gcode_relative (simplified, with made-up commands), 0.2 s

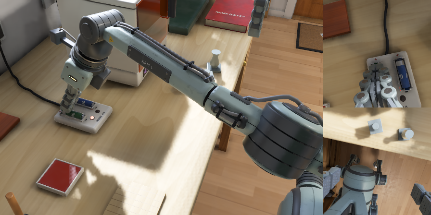R 473 -81 1080, 0 0 -100, 0 -100 0, 116. L 824 166 931, 46 -2 -89, -3 -100 0, 0. Camera 440 620 1433, 25 -70 -67, -94 -35 1

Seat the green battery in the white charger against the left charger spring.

T2 G91 G1 X-0.1 Y0.2 Z-2.3
